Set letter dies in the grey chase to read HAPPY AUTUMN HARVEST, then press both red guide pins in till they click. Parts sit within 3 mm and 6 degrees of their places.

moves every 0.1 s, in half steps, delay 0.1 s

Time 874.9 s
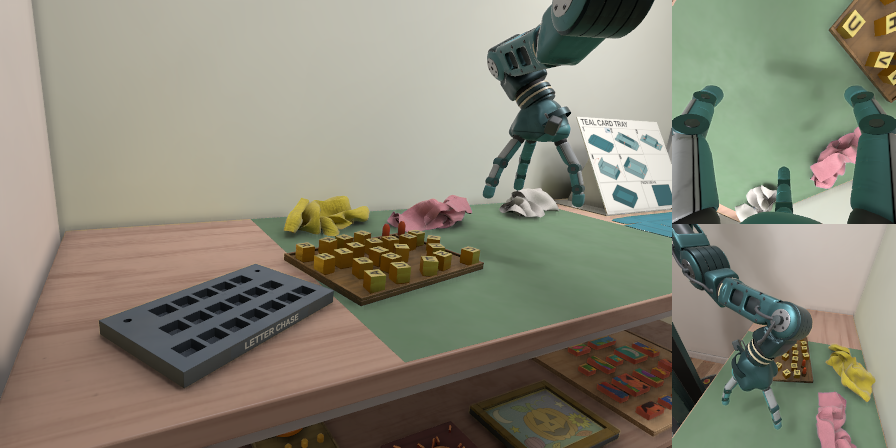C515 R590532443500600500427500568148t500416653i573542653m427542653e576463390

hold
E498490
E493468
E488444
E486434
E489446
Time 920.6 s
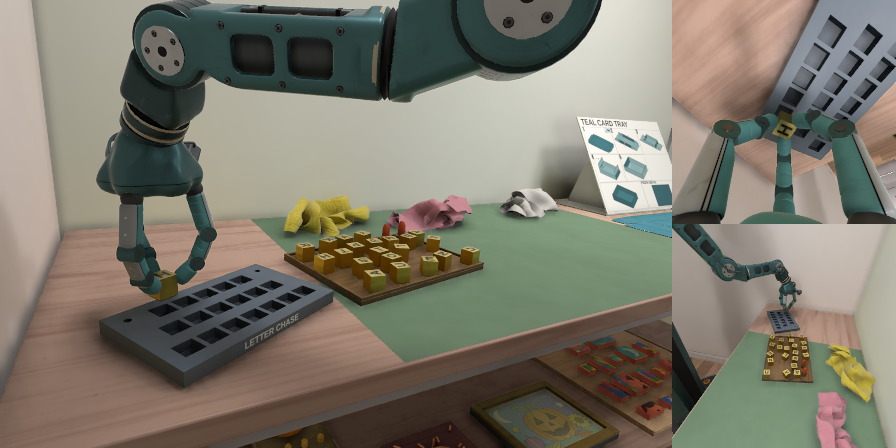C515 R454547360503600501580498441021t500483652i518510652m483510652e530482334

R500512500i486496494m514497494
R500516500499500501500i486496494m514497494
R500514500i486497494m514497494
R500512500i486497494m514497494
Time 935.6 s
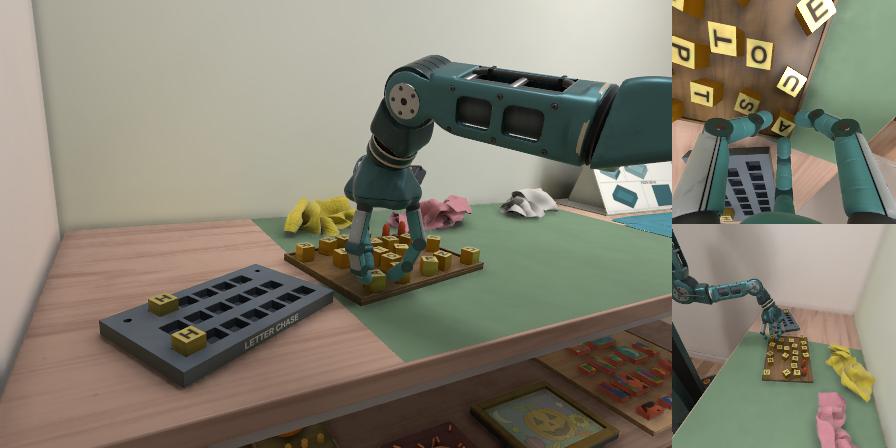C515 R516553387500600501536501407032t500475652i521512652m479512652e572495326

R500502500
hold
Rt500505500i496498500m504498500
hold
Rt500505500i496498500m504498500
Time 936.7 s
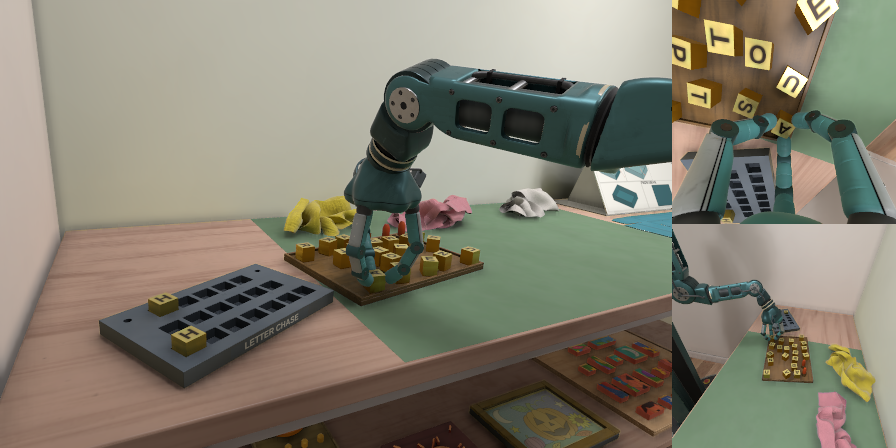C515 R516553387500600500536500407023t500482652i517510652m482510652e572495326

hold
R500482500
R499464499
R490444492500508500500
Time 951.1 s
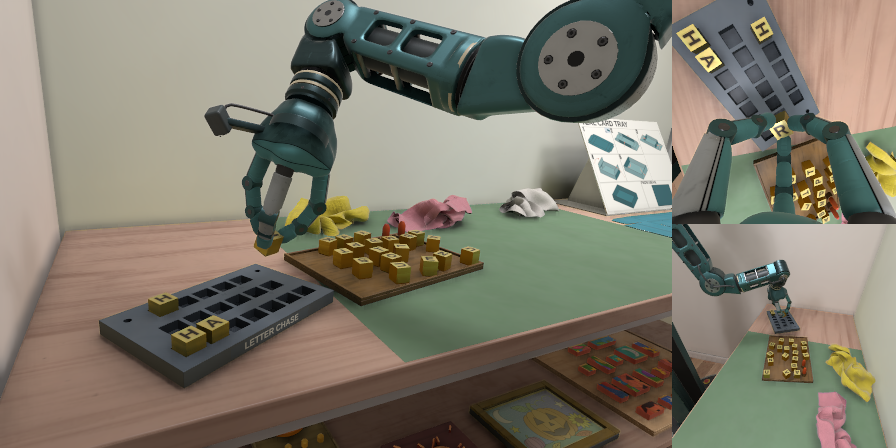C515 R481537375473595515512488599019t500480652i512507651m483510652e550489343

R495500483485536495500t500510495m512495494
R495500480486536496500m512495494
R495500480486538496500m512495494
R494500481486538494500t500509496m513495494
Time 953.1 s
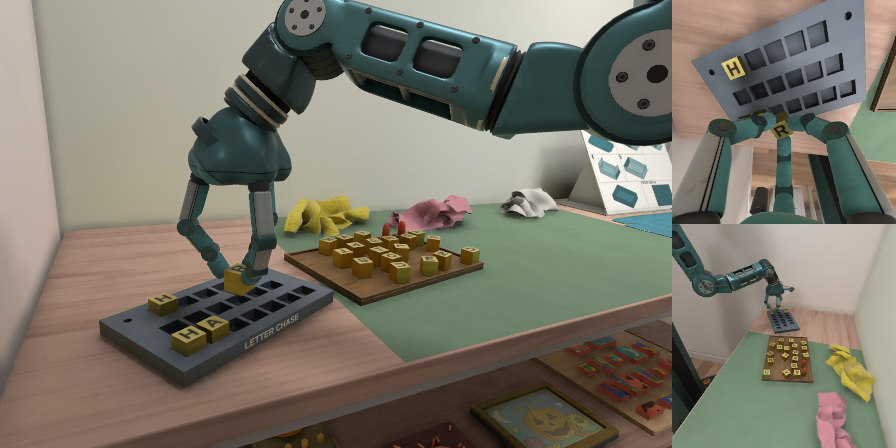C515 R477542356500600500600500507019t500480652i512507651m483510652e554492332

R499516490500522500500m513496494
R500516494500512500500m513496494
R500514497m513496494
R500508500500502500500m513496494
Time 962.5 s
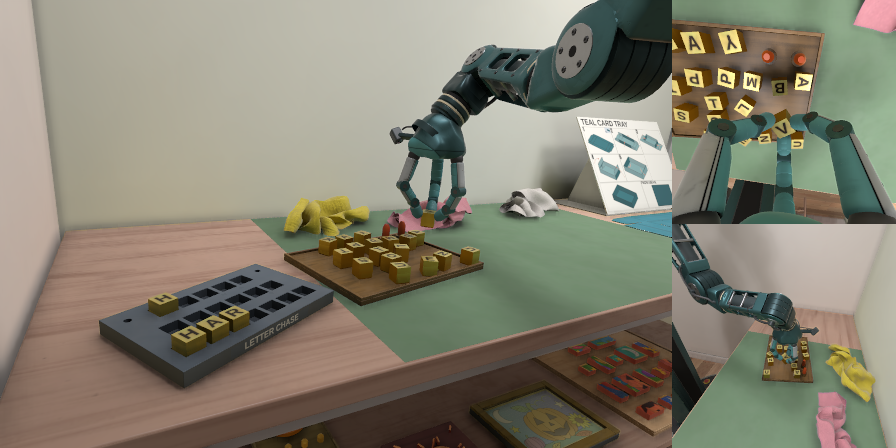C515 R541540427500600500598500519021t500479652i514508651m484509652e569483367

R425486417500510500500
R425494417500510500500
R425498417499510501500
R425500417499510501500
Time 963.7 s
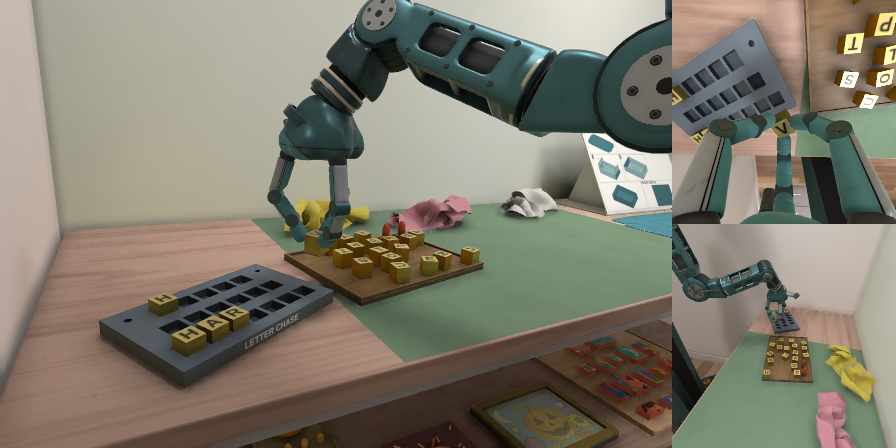C515 R494538375501600500600499496021t500479652i514508651m484509652e562493334

R434518427501510501500
R449528444501508501500
R464532460
R481528479499502501500
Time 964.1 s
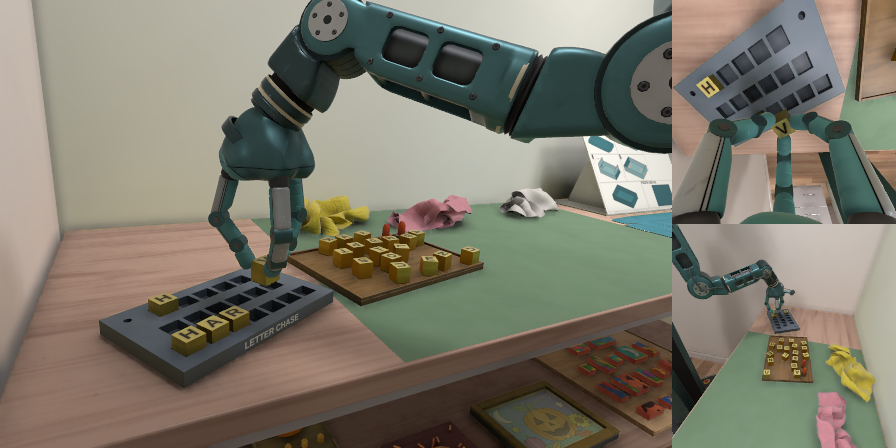C515 R482542361501600501600500490021t500479652i514508652m484509652e558493331

R492520491
R500512500
R503506500
hold
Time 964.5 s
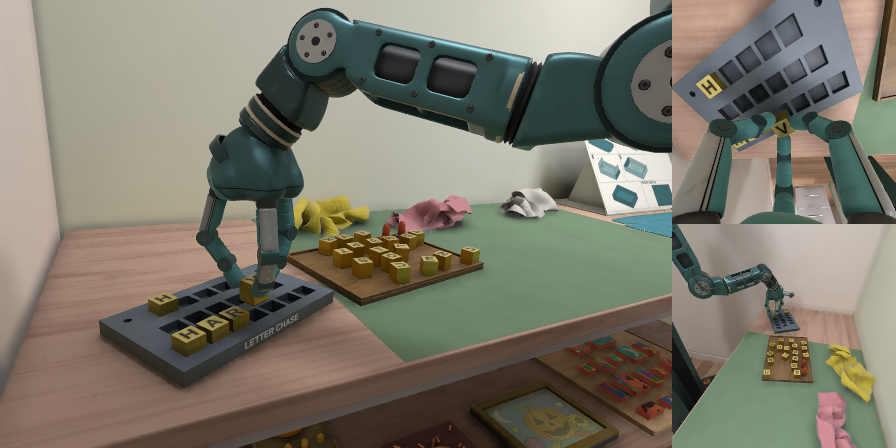C515 R480546359500600500599500490021t500479652i514508652m484509652e558493331

R500500500
Ri494495496m513493493
Ri494495496m513493493
R500500500i494495496m513493493
R500506500i494495497
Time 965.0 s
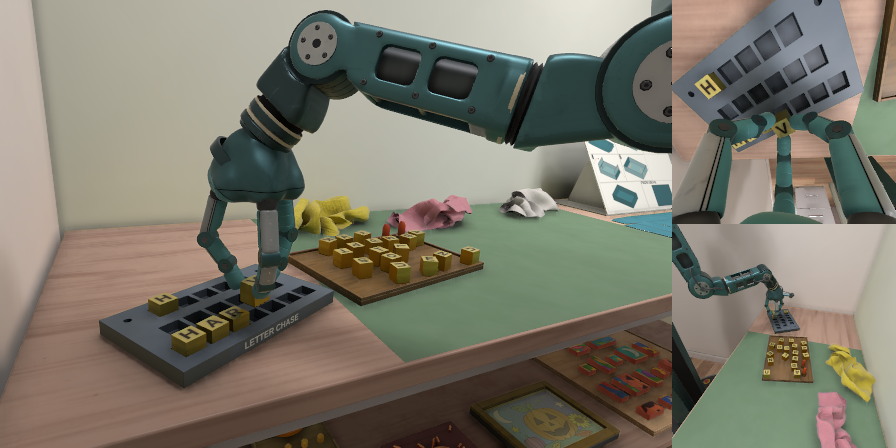C515 R480547359500600500599500490021t500479652i514508651m484509652e558493331

R500512500i494495497
R500514500i494495497
R500514500i494495497
R500512500i494495497
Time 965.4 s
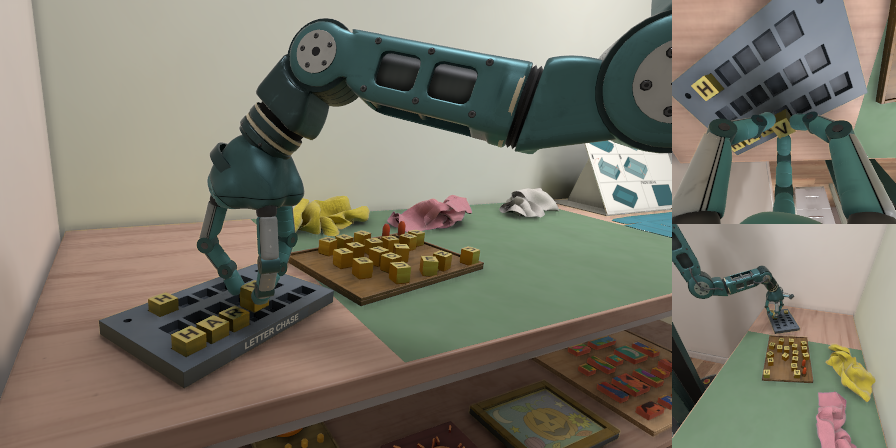C515 R480549359500600500599500490021t500479652i514508651m484509652e558493331

R500508500i494495497m513493493
R500508500i494495497m513493493
R500508500i494495497m513494493
R500510500i494495497
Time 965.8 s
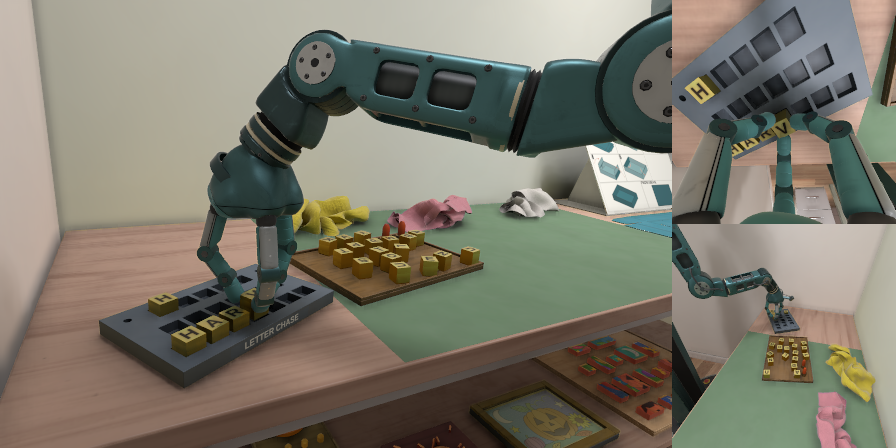C515 R480551359500600500599500490021t500479652i514508652m484509652e558493331

R500510500i494495497
R501508499i494495497m513494494
R500506500i494495497m513494494
Ri494495497m513494494
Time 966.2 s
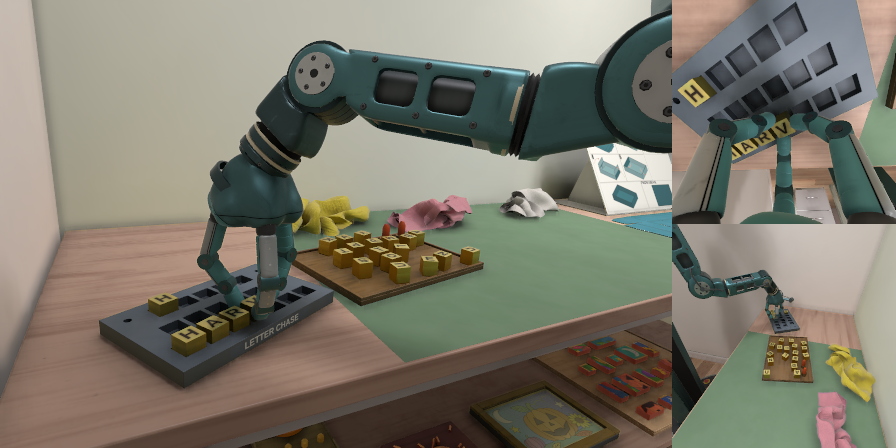C515 R480553359500600500599500490021t500479652i514508652m484509652e558493331

Ri494495497m513494493
Ri494495497m513494493
Ri494495497m513494493
Rt500507497i496496498m510495495
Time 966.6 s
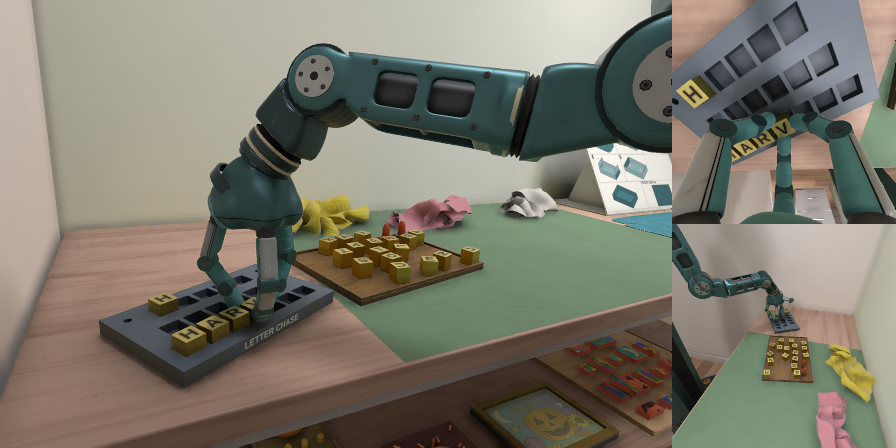C515 R480553359500600500599500490021t500479652i514508652m484509652e558493331

Rt500502499i499499499m503498499
Rt500499500i501500500m499500500
Rt500499500i501501500m499501500
Rt500498500i502501500m499501500
Rm499501500
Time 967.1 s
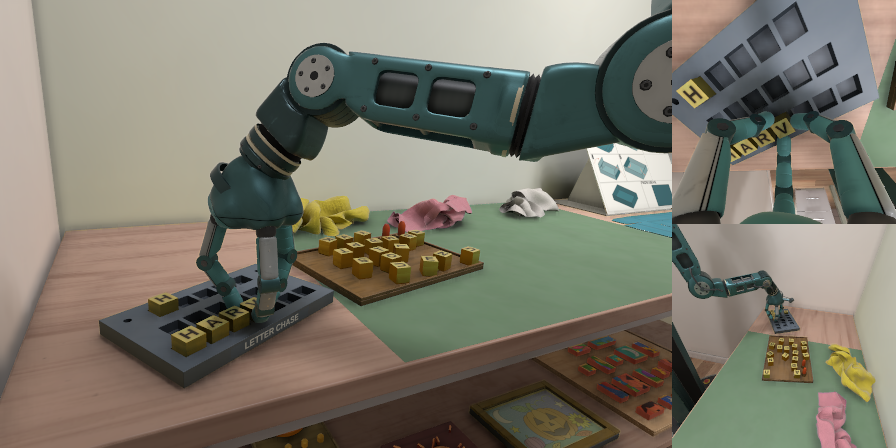C515 R480553359500600500599500490024t500477652i516509652m482510652e558493331

R500498500
R500482500
R506464503500502500500t500499500i503502500m498501500
R525450518500508500500
R549448536500518500500i503502501m498501500
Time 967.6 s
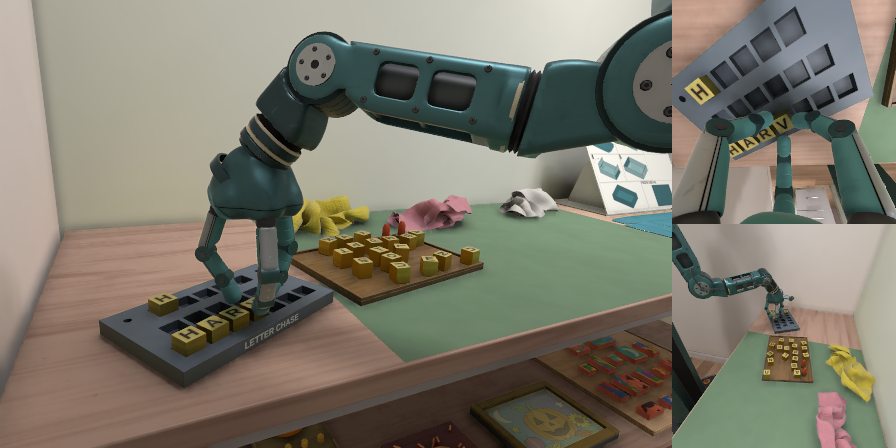C515 R480550360500600500599500490027t500476652i517510652m481511652e558493331

R574458555500526500500i502501501
R587474567500532500500
R591486571499536499500i501501500
R591494571499538499500
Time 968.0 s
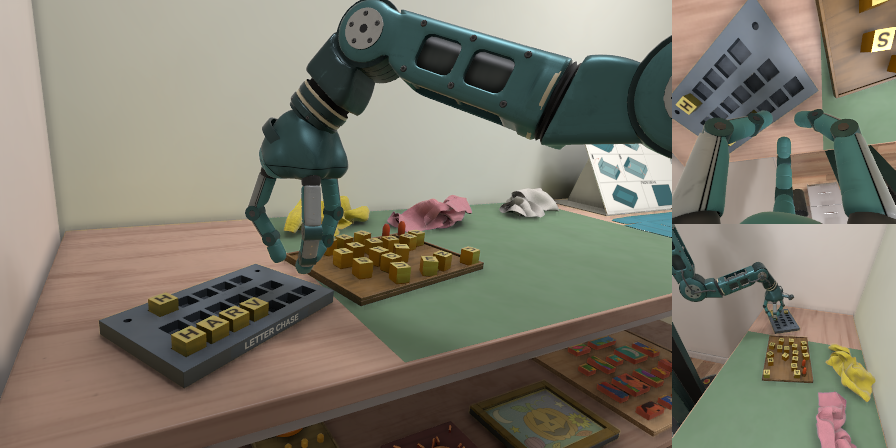C515 R494541370499600500596501473031t500475652i520512653m479512652e566494329

R594498571501538499500
R594502571501540499500
R594502571501540499500
R593504570500540497500
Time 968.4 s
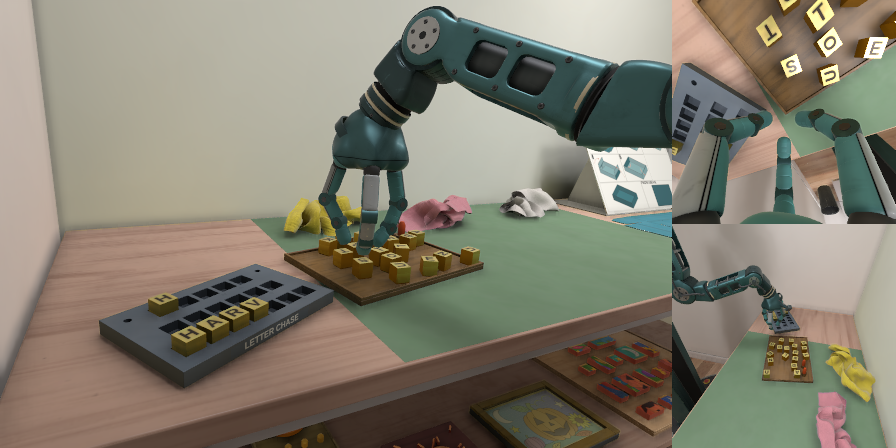C515 R513540384499600500585501448032t500475652i521512652m479512652e572495327

R590510570500540497500
R584516567501538499500
R569524556501530499500
R552530539501522499500
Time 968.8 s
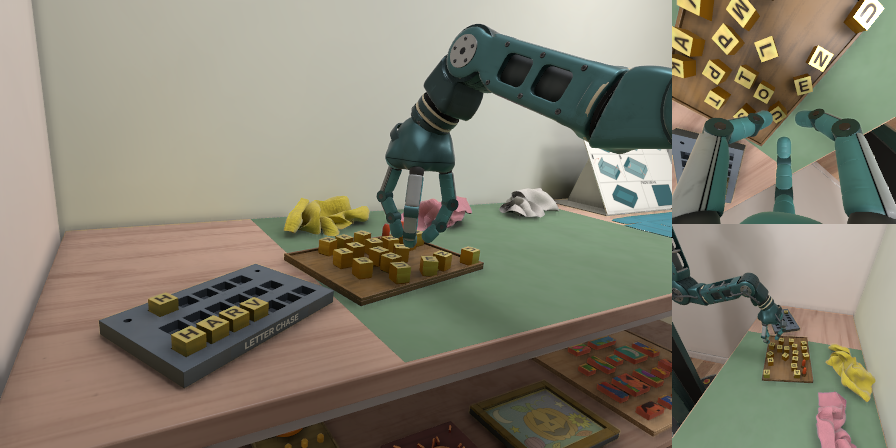C515 R532542399499600499567500426032t500475652i521512652m479512652e573495328

R530528524501514499500
R514522509
R503514503
R500508500
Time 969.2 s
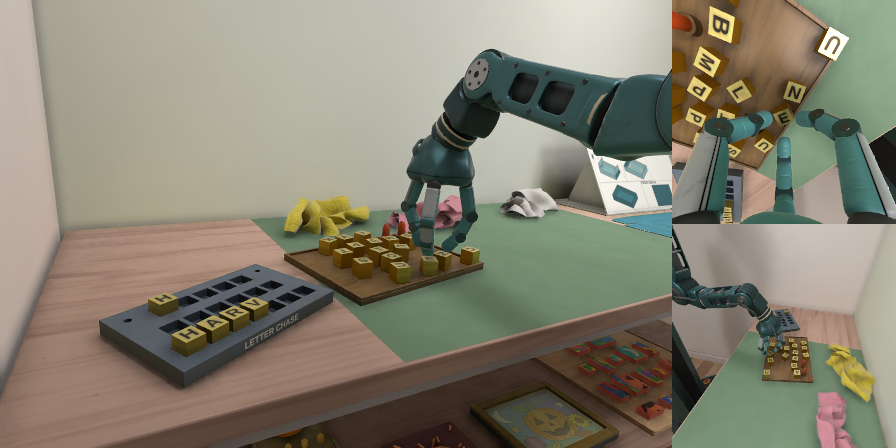C515 R539548404500600500558500419032t500475652i521512652m479512652e573495329

hold
hold
R499506501
R499514501500502500500
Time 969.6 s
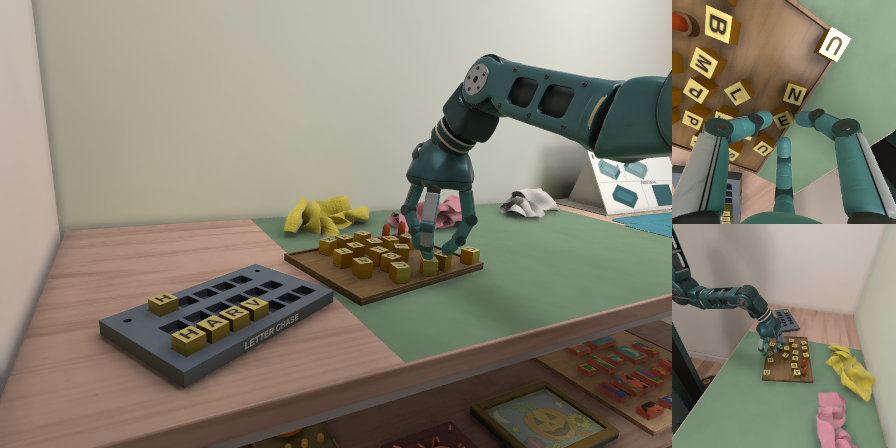C515 R539549405500600500558500419032t500475652i521512652m479512652e573495329

R499518501
R500518500
R500514500
R500512500
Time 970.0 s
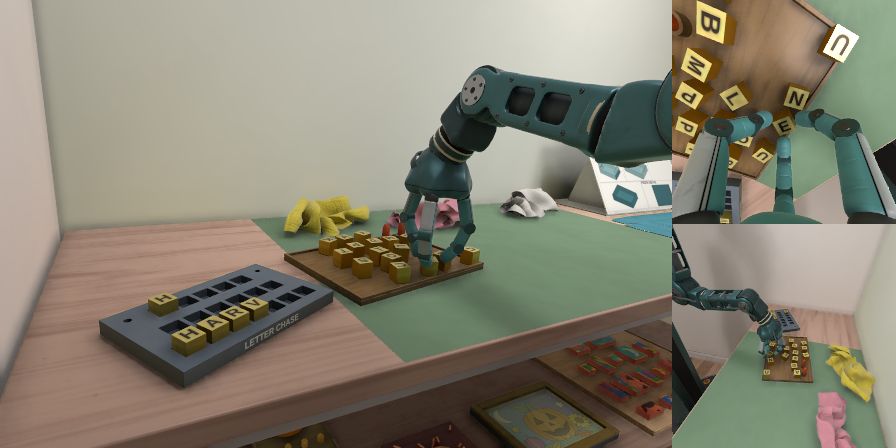C515 R539552405500600500558500418032t500475652i521512652m479512652e573495329

hold
R500502500
hold
Rt500505500i496498500m504498500
hold
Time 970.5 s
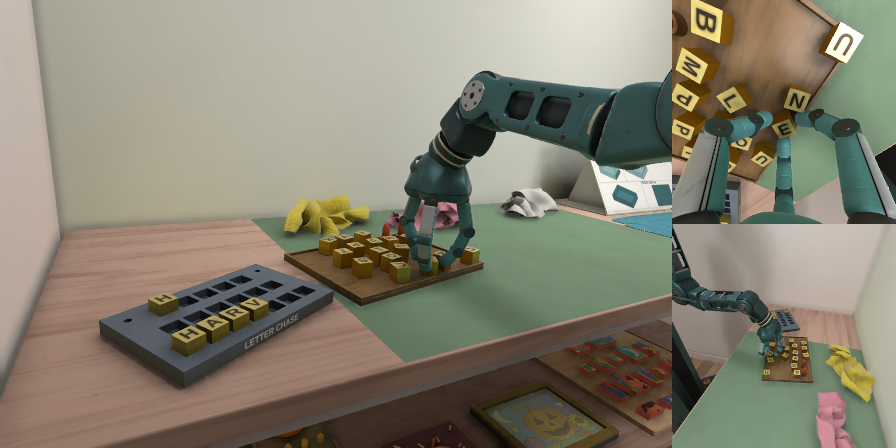C515 R539553405500600500558500418032t500475652i521512652m479512652e573495329

Rt500505500i496498500m504498500
Rt500500499i496497500m502499500
Ri496497500m500500499
Ri496497500
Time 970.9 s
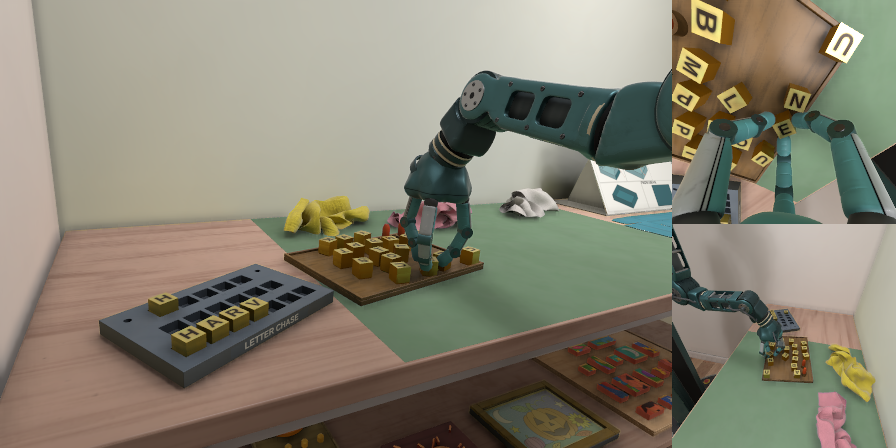C515 R539553405500600500558500418025t500478653i517510653m482511653e573495329

Rt500503500i498499499m504498499
Rt500507498i495497497m508495497
Rt500507498i493496496m510494497
Ri493496496m509495496
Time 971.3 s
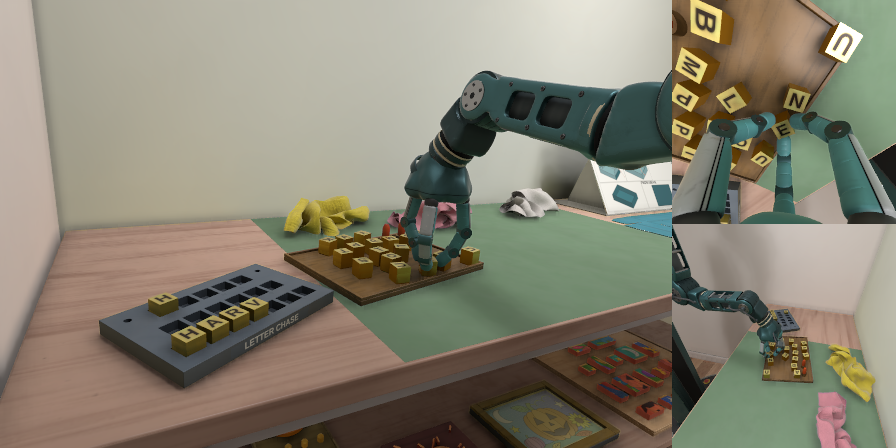C515 R539553405500600500558500418022t500479652i514508652m482510652e573495329

Rt500506497m509495496
hold
Rt500507498m509495496
Rt500507498m510495496
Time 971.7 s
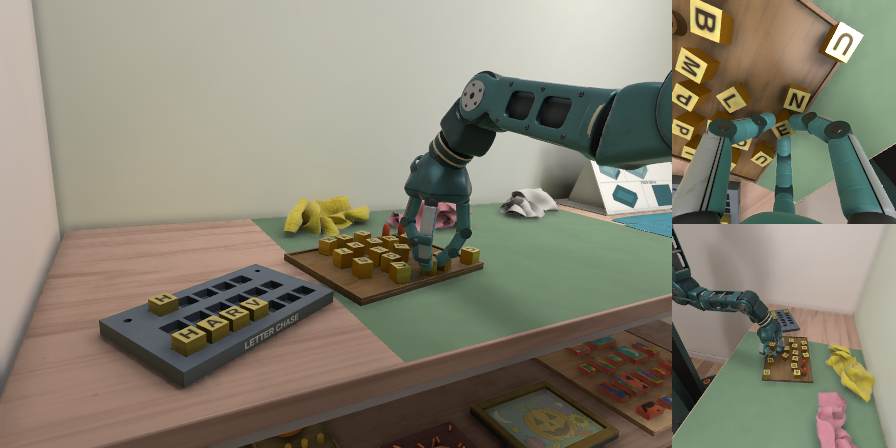C515 R539553405500600500558500418021t500480652i514508652m483510652e573495329

hold
R500492500t500507497m510495495
R500476500
R494454497501496499500
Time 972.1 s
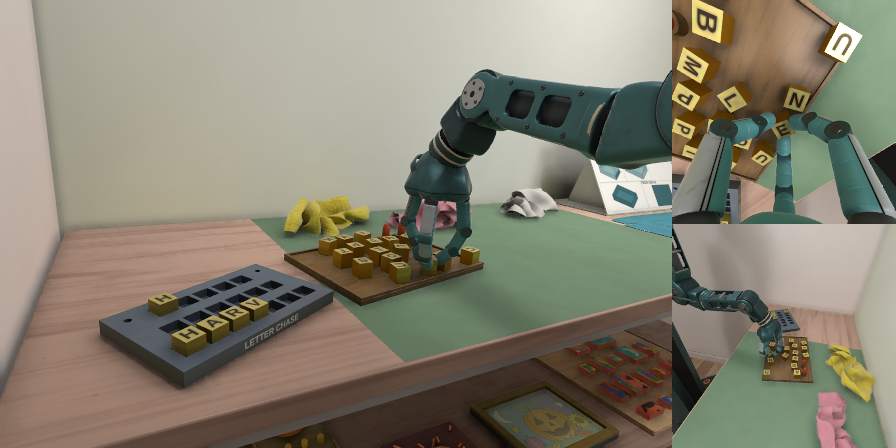C515 R539552405500600500558500418021t500480652i514508652m483510653e573495329

R484436488501490499500m511494495
R464436476499480499500t500508497i493496497
R444452459497470500500t500509496i492495496m512493494
R426470448500464500500
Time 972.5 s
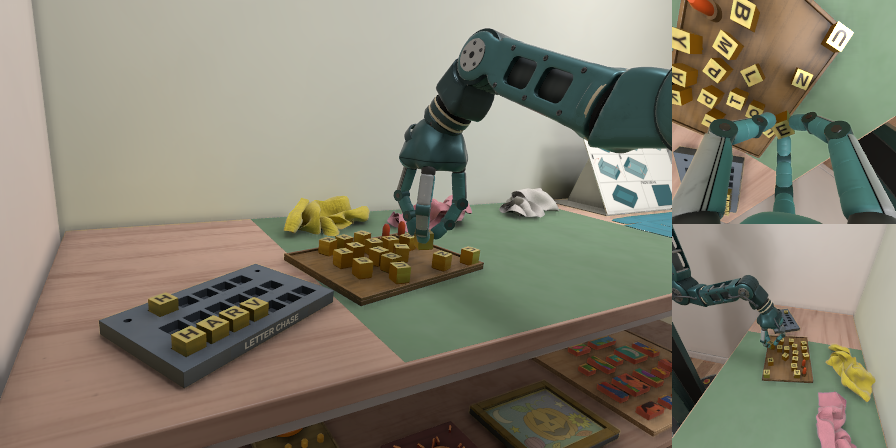C515 R534541401501600500565500424020t500480652i514508652m483510652e573495329

R419482443500462500500
R419490443499462501500
R419494443499462501500
R421498442499462501500
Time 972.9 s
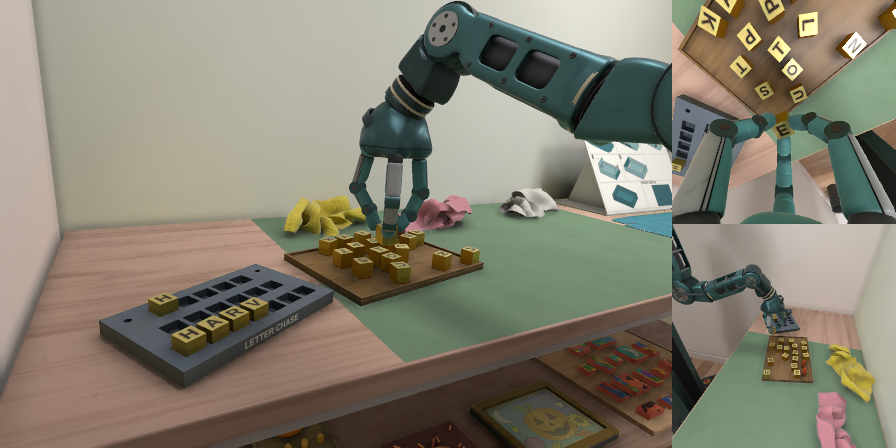C515 R518537390501600501583500445020t500480652i513508652m483510652e571495329

R419500443499460501500
R419502443499462501500
R419506443499462501500
R422510444499462501500
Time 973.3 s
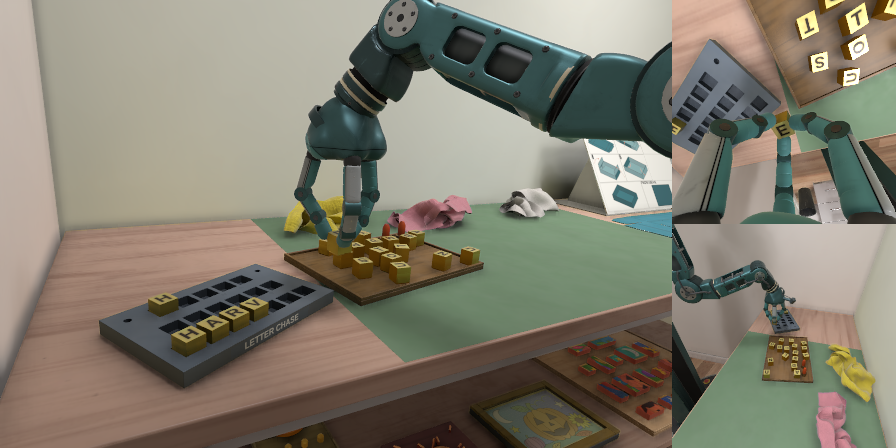C515 R501538378501600500595499470020t500480652i513508652m483510652e567495330

R426516448499464501500
R439522456499470501500i493496497m513494494
R452528468500476503500
R471528480500484503500
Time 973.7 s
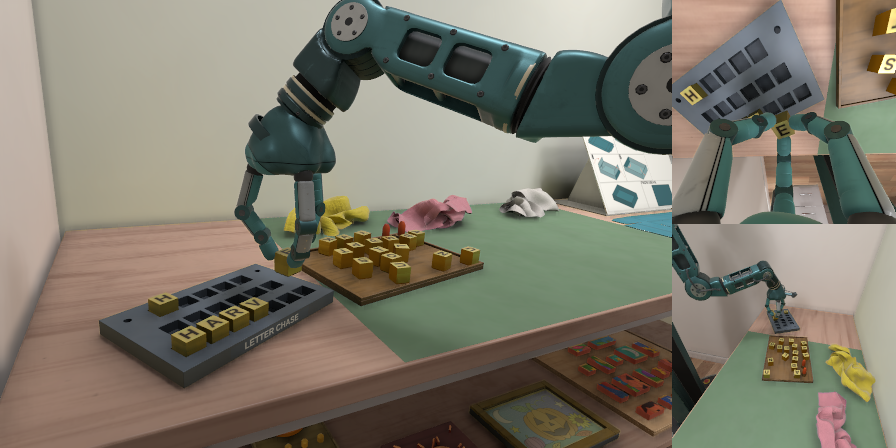C515 R487542368501600500600499494020t500480652i514508652m483510652e560493332

R486522491
R497516497500498500500
R501510499m513494493
Rm513494493
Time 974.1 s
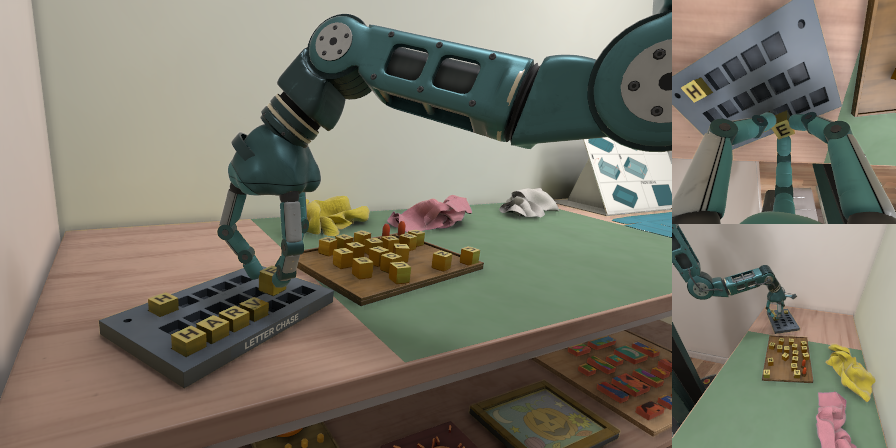C515 R484546366500600500600500499020t500480652i514508652m483510652e559493333

Rm513494494
Rt500509496m513494494
Rm513494494
Rm513494494
R500502500m513494494
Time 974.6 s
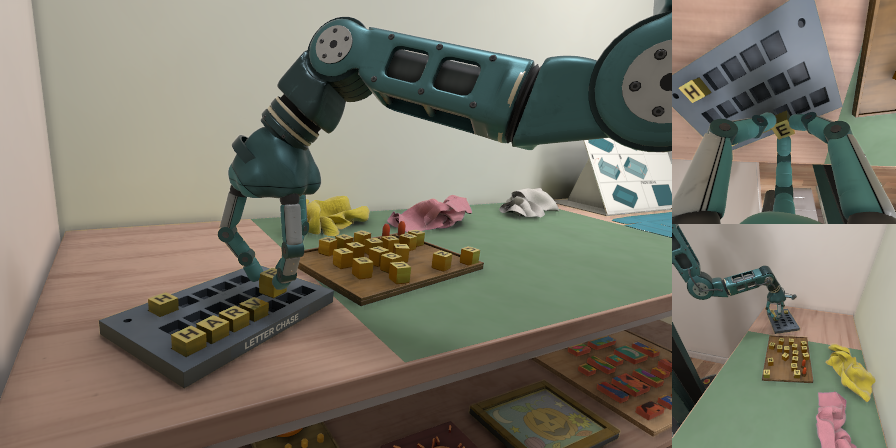C515 R484546366500600500600500499020t500480652i514508652m483510652e559493333

R499508501499502501500m513494494
R499514501m513494494
R501514501500502500500m514494494
R500514500500502500500m514494494
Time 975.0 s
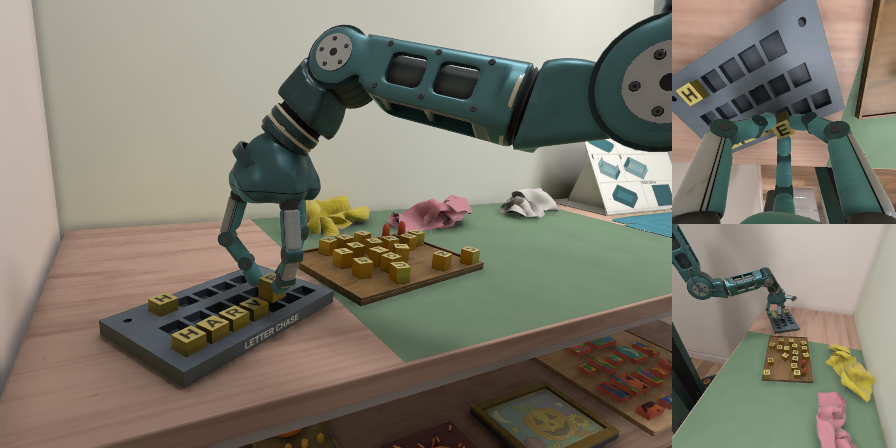C515 R484548366500600499600500498020t500480652i514508652m483510652e559493333

R500510500i493497497m514494494
R500508500m514494493
R500508500m514494493
R500510500m514494493
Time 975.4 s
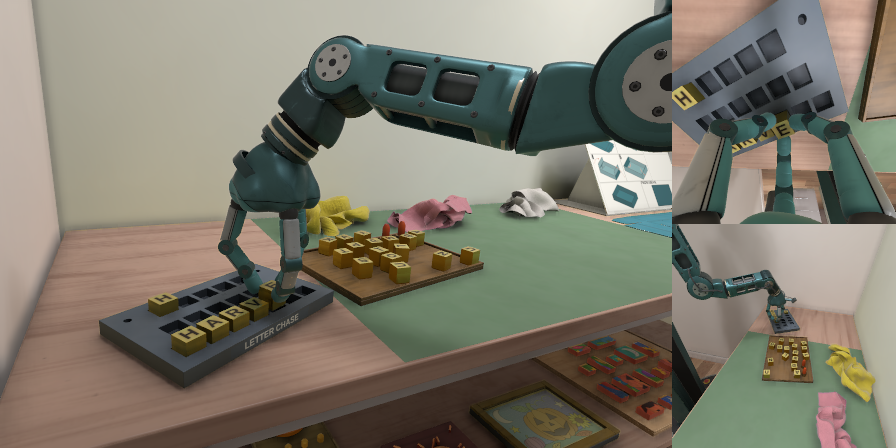C515 R484551366500600499600500497020t500480652i514508652m483510652e559493333

R500510500m514494494
R500508500m514495494
R500506500m514495494
R500504500m514494493
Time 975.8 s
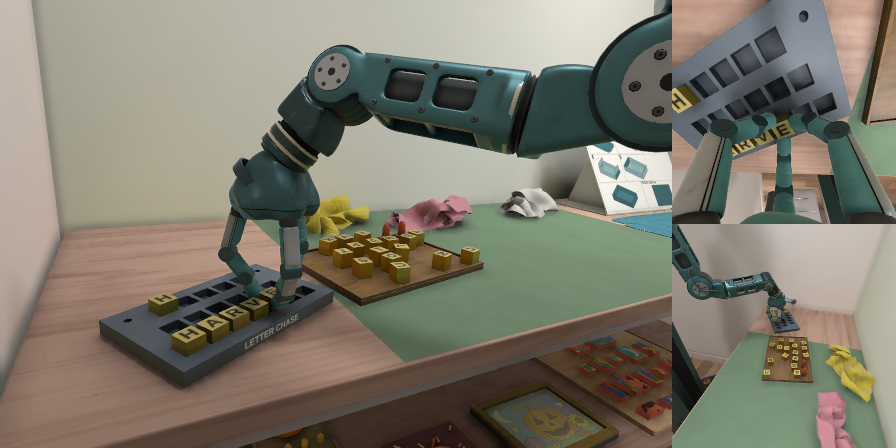C515 R484553366500600499600500497020t500480652i514508652m483510652e559493333

Rm514495493
Rm514495493
R500500500m514495493
Rm514495494
Rt500505498i497498498m507497497
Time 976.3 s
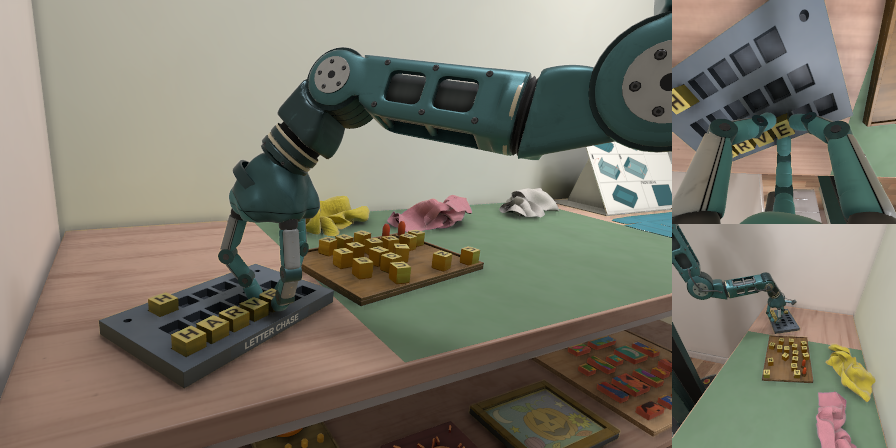C515 R484553366500600500600500497020t500480652i514508652m483510652e559493333

Rt500499500i499500500m501500500
Ri501501500m499500500
Rt500498500i502501500m499501500
Rt500498500i502501500m498501500
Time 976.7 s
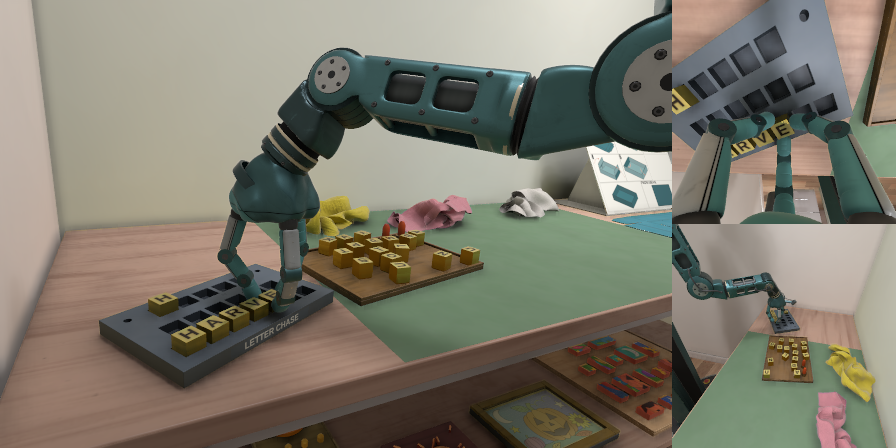C515 R484553366500600500600500497023t500478652i515508652m482511653e559493333

Ri502501500
hold
Rt500501500i504502500
R500492500t500501500
R500476500i503502500
R508458509500496500500t500498500i503502500m499501500
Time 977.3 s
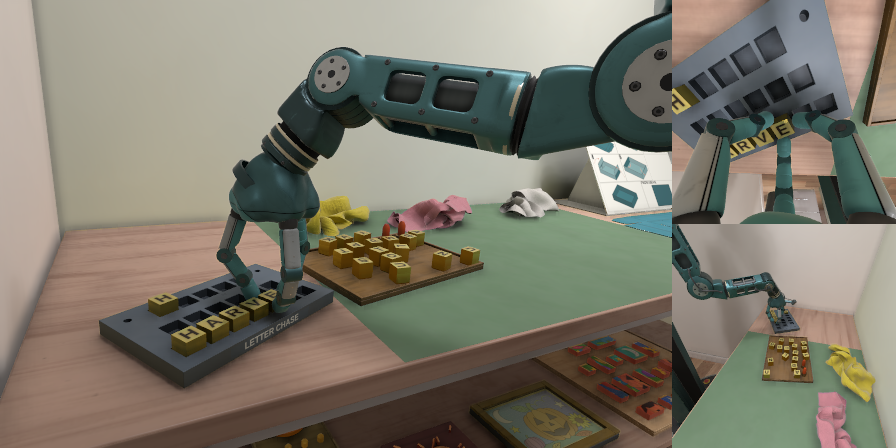C515 R484553366500600499600500497028t500477652i518511652m480512653e559493333

R524444527500488500500
R543448547500478500500
R559464568500472500500
R570482580501470499500
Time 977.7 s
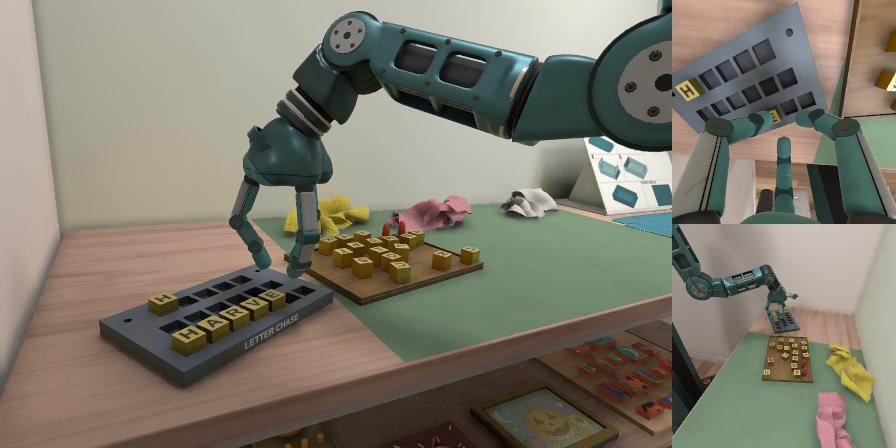C515 R488543371499600500600501505032t500476652i521512652m479512653e560493334

R574494584501470499500
R571504581499470499500
R567512580499472499500
R557520567501476499500
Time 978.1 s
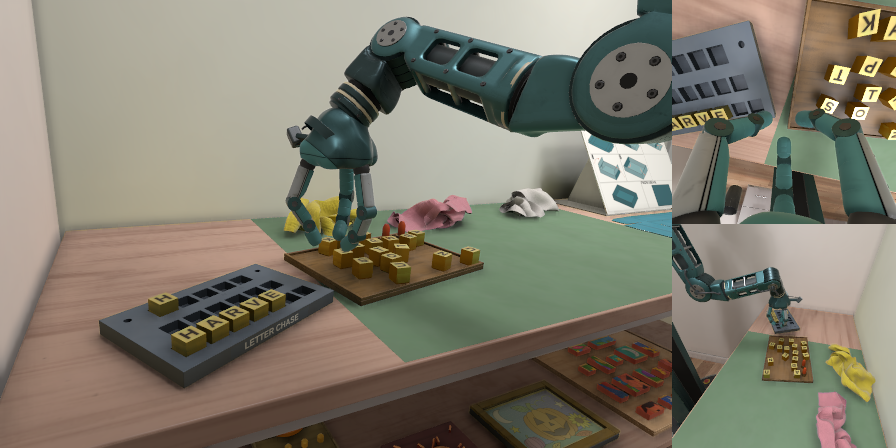C515 R503541388499600500596501526032t500475652i521512652m479512653e561492341

R544530549501480499500
R527530530501486499500
R512524513
R501516504501498499500
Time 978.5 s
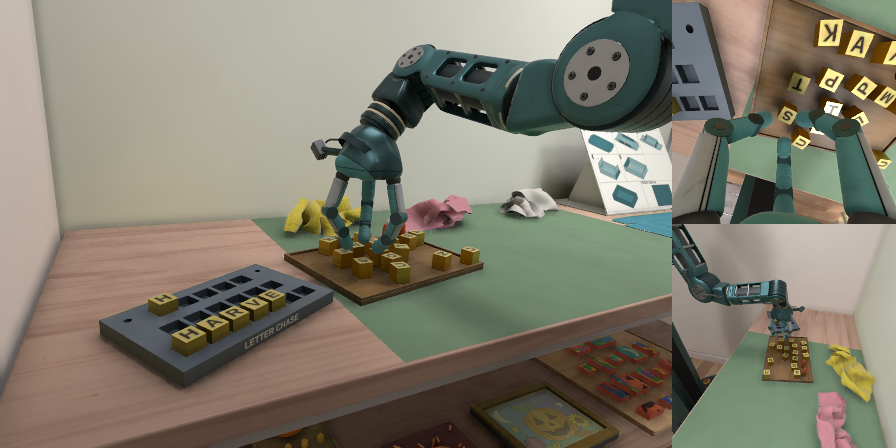C515 R512546398499600500592501540032t500475652i521512652m479512653e561490348

R500510500
hold
R500502500
hold
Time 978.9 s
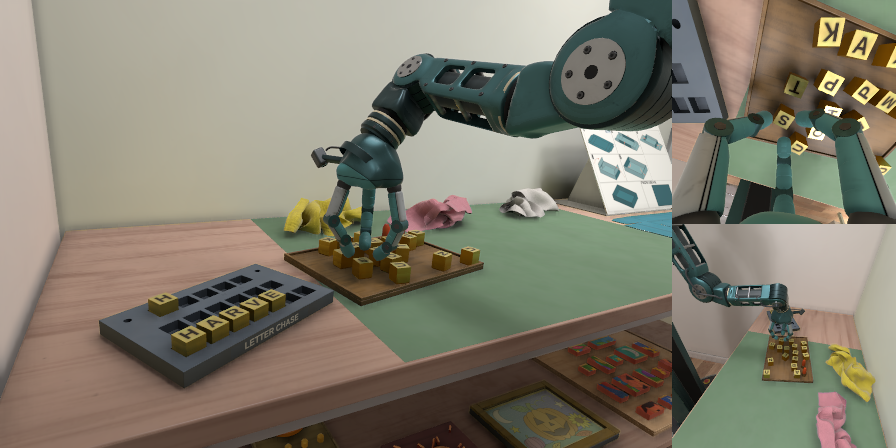C515 R513549399500600500591500541032t500475652i521512652m479512653e561490349

hold
hold
R500506500
R500514500499500501500
R500518500
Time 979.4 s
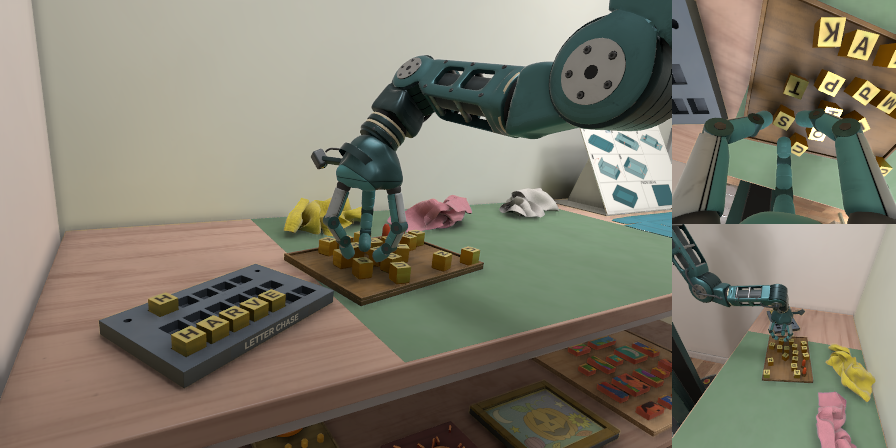C515 R513549399500600500591500541032t500475652i521512652m479512653e561490349

R500518500
R500514500
R500510500
R500506500
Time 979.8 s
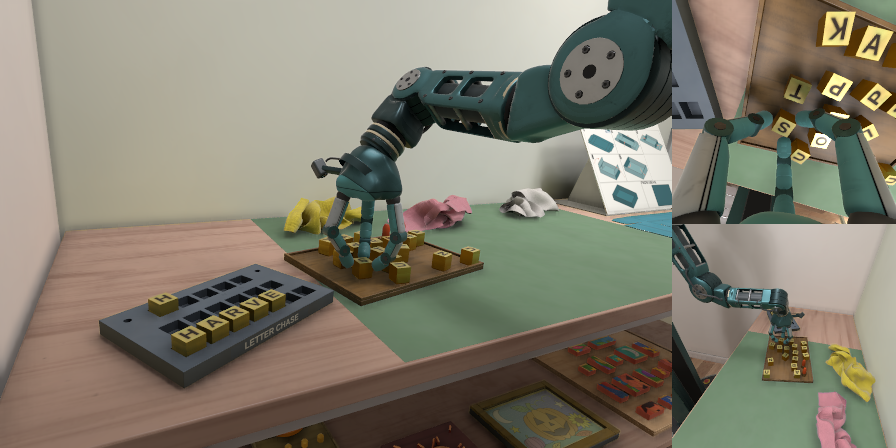C515 R513553399499600500591501541032t500475652i521512652m479512653e561490349

hold
hold
Rt500503500i498499500m503498499
Rt500505500i496498500m505497499
Rt500505500m505497500
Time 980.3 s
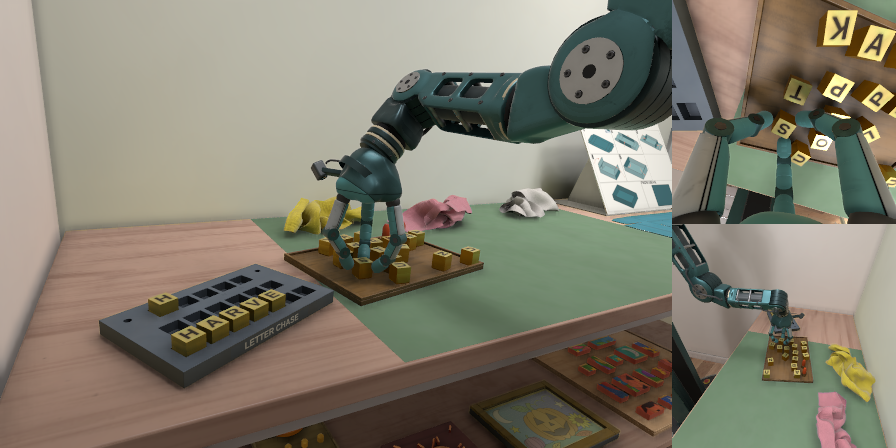C515 R513553399499600500591501541030t500477652i521512652m480512653e561490349

Rt500505500i496498500m504498500
Rt500505500i501500500m499500500
Rt500501499i498499499m502499499
Rt500503498i494496497m507496497
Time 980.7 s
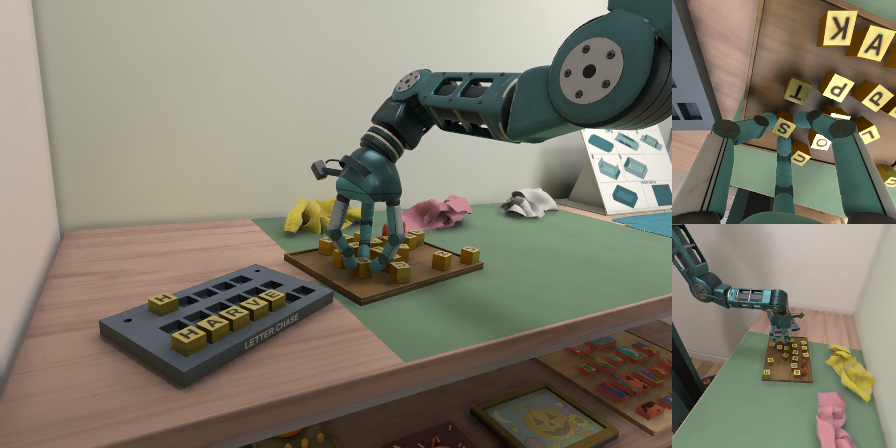C515 R513553399499600500591501541024t500482653i519511653m482511653e561490349

Rt500505497i489494495m512493495
Rt500507497i488493494m513493494
hold
hold
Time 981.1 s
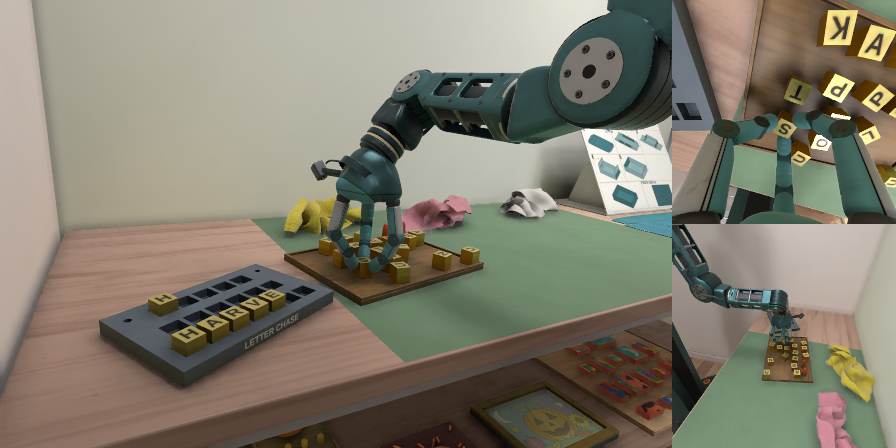C515 R513553399500600500591501541021t500483651i518510652m484509652e561490349

R500482500i488494495m512494494
R500464500500498500500i488494495m512494494
R499454499503490500500i488494495m512494494
R497458497504480502500
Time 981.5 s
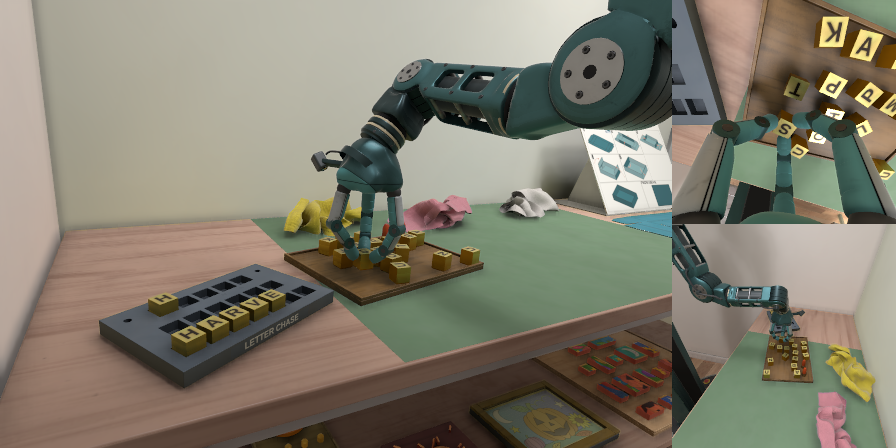C515 R513549399499600500591501542021t500483651i518510652m484509652e561490349

R496468496507470505500
R496478496508464506500
R497486494511462506500
R496486493512462508500i488494494m512494494
